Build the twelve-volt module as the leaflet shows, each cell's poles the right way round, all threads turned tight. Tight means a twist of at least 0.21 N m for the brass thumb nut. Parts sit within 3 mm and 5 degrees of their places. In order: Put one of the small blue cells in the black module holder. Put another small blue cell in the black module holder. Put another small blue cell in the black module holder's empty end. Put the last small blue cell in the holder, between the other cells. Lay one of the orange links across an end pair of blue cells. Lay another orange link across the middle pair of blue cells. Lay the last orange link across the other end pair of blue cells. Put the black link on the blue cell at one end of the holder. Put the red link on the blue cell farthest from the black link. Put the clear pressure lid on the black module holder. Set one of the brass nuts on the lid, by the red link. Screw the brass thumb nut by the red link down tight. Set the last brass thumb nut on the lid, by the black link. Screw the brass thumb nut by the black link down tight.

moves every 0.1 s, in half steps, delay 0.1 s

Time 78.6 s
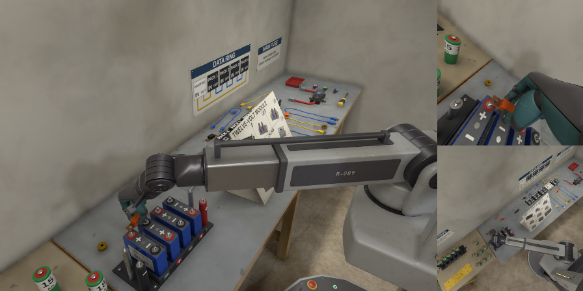C534 R441656392500600500417500555016t515528622i523558622m507559622r492528564l483531556e491606384

R500514500500502500500
R501506501
hold
hold
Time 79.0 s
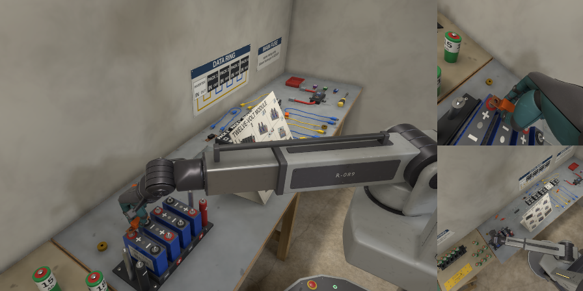C534 R441659392500600500417500556016t515528622i523558622m507559622r492528564l483531556e491608383

hold
R500506503
R501514501500502500500
R500518500
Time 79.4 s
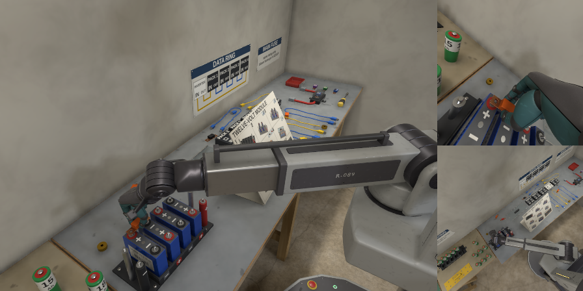C534 R441661392500600500418500557016t515528622i523559622m507559622r492528564l483531556e491610383

R499516501
R500510503
R500504503
R500504503
hold
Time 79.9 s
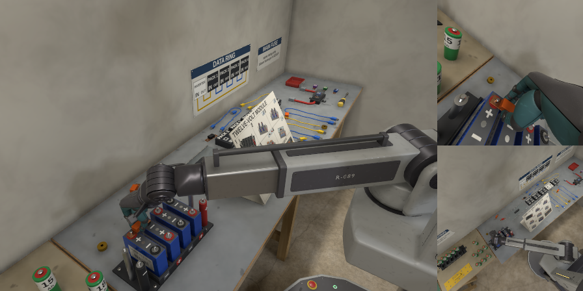C534 R441662392500600500418500557016t514528622i523559622m506559622r492528564l483531556e491611383

hold
R501502501t501511497i500495499m499495498r500500499
Rt501500500i500501500m500501500r500500499
R503502500t500499500r499500500
R504502499t500499500r499500500
Rt500499500i499500500m500500499r500500499
R504500502t500498500m500500499r500500499
Rt500495500i500504500m500504499r501500500
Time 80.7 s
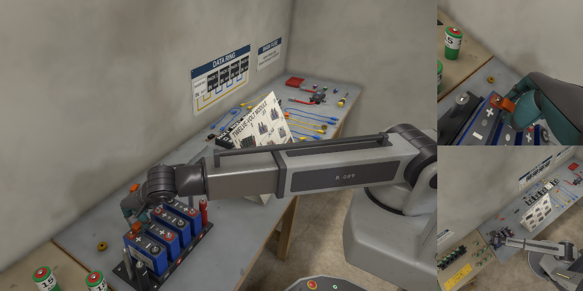C534 R442662391500600500418500557020t515527622i523562623m507562622r492528565l483531556e492611383

R503500500i500509500m500508500r500501505l500500506
Rt500498500i501510499m500509500l500500509
Rt500501500i501507500m500505501r499503507l499500510
R500494503i501501500r499502507l500500504
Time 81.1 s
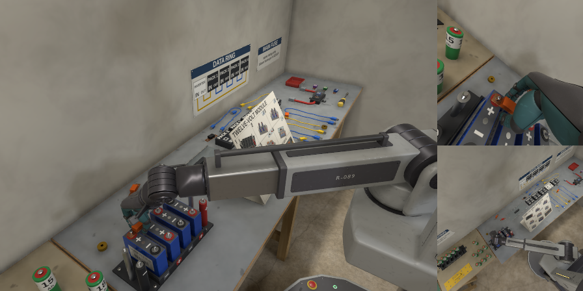C534 R442663391500600500418500557033t515523622i523571623m507571622r492529570l483531562e492611382

R500472503m500499500r499502507l500501502
R500448503t500501500l500501502
R500438503l500501505
R500442503
